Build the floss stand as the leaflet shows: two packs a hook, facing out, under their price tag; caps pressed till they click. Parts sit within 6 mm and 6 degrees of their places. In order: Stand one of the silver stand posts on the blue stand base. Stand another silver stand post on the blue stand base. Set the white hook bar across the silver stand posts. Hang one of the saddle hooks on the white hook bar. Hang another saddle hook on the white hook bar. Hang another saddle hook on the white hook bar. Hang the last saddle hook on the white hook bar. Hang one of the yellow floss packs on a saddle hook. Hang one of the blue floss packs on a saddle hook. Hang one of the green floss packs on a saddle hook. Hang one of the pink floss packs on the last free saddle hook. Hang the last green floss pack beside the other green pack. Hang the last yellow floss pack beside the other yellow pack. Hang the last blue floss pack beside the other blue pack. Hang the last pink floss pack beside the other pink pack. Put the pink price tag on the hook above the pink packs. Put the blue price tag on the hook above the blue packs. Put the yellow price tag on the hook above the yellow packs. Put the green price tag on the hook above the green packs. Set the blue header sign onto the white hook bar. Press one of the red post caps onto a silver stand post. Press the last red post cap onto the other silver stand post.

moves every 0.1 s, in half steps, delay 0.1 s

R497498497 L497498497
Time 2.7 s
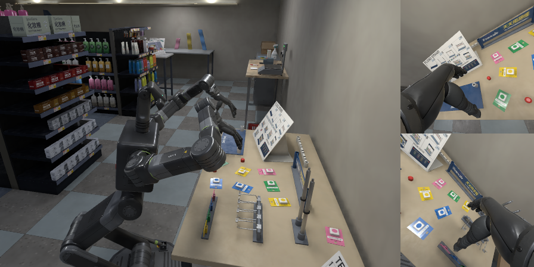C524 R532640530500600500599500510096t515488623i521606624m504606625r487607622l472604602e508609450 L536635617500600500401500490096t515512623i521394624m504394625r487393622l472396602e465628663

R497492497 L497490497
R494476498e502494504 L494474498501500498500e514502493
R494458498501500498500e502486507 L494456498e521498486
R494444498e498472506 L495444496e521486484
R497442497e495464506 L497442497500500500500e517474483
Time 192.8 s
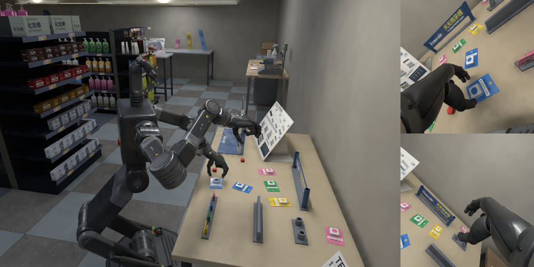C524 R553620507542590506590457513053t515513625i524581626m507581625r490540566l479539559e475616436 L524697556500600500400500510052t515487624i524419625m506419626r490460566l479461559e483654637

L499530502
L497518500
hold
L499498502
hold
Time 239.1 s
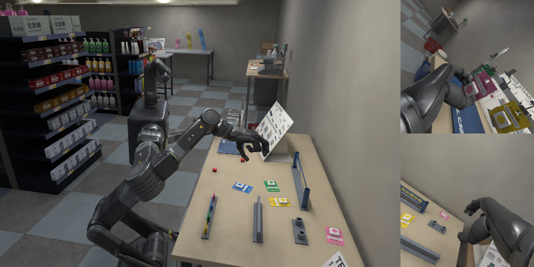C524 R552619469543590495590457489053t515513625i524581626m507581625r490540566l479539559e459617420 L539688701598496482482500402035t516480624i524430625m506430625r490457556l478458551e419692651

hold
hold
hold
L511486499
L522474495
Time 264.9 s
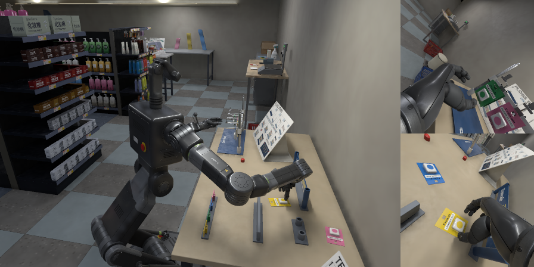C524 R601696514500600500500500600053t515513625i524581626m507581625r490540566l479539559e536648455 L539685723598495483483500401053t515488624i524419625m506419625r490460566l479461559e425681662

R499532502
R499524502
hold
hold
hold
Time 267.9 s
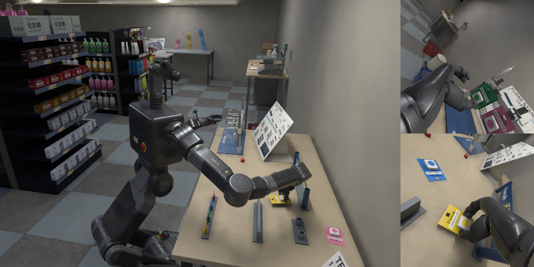C524 R601697514500600500500500600035t515521624i524571626m506571625r490541558l479540553e536649455 L539676723598495483483500401053t515488624i524419625m506419625r490460566l479461559e423679664

R495422519525520505500 L496378499
R492448529536530509500e476478470 L497376500e478430549
R492464535542536509500r499501499e467490468 L497376500e482422547
R494466536545536508500e462508474 L497376500e486416545
R493468533542534509500 L497378500e488414540
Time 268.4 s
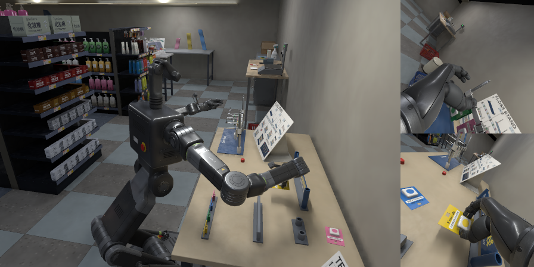C524 R600681521498596527522474594035t515521624i524570626m506571625r490542556l478541551e532643449 L539645723598495483483500401053t515488624i524419625m506419625r490460566l479461559e417663675

R494472529538530508500 L497384500500500500500e493416533
R495478522529524506500 L499402502e495428525
R496484515520516504500 L499428502e500450516
L499460502e501472508
R499496504503502500500 L498484499e500488503
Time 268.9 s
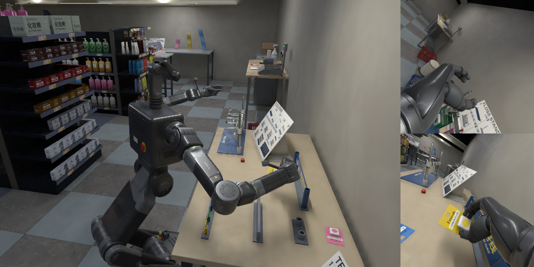C524 R599675528501586551543453577035t515521624i524570626m506571625r490542556l478541551e524651446 L539621723598495483483500401053t515488624i524419625m506419625r490460566l479461559e416645683

R499498502 Le499496502
hold
hold
hold
hold
hold
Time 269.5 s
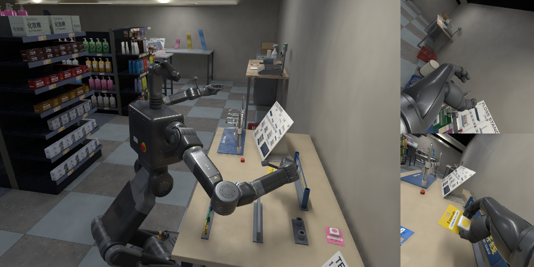C524 R599675528501586552543453577035t515521624i524570626m506571625r490542556l478541551e523652446 L539620723598495483483500401053t515488624i524419625m506419625r490460566l479461559e416643683

L500500500
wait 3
B500501500
B500505498
B501510495
B501515492
B501520490
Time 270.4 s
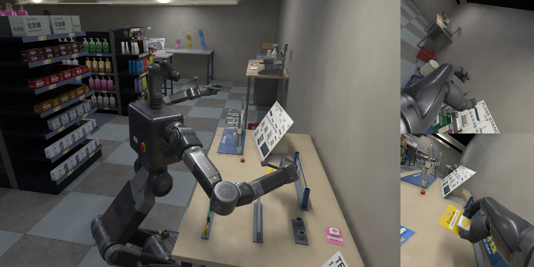C524 R598676528501586552543453577035t515521624i524570626m506571625r490542556l478541551e522652448 L539620723598495482482500402053t515488624i524419625m506419625r490460566l479461559e416643685

R497498503 B501525487
B502530484
B503535482
B503540480
B503544478
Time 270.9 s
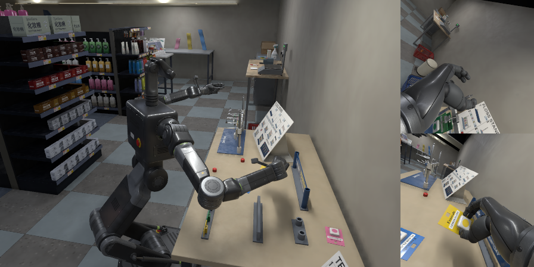C524 R589676533504586552547453575035t515521624i524570626m506571625r490542556l478541551e509652456 L540620731597495478478500403053t515488624i524419625m506419625r490460566l479461559e415643699

B503549475
B504552473
B505555471
B505559469
L502500501 B505563468
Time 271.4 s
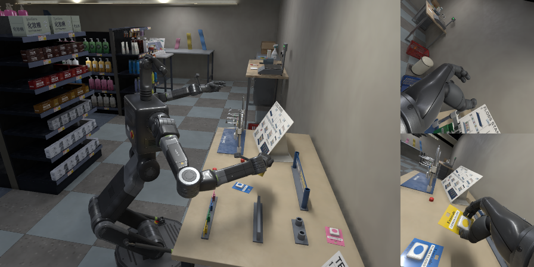C524 R574675543509586551554453570035t515521624i524570626m506571625r490542556l478541551e488652473 L544620744595495469469500405053t515488624i524419625m506419625r490460566l479461559e416643724

B505566467
B506568465
B506569464
B506571463
B506572463
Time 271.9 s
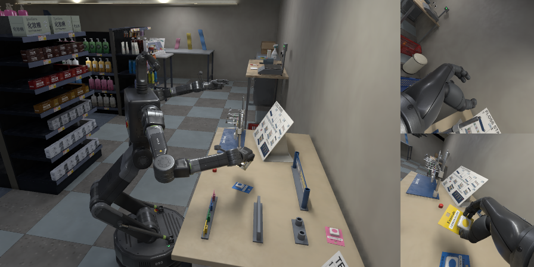C524 R556675558515586549562453563035t515521624i524570626m506571625r490542556l478541551e461652500 L550620761590495457457500410053t515488624i524419625m506419625r490460566l479461559e422643757

B506573463
B506573463
B506574462
B507574462
B507574462
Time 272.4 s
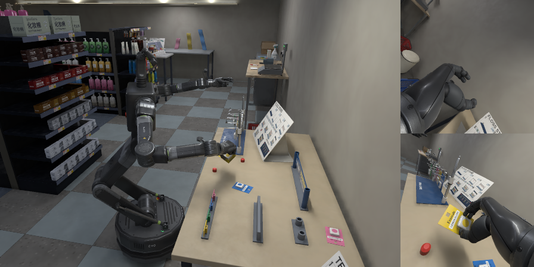C524 R537675577522586547570453553035t515521624i524570626m506571625r490542556l478541551e435652533 L560620779583495445445500417053t515488624i524419625m506419625r490460566l479461559e432643793

B506573462
B506571463
B506569465
B506567466
B505565466
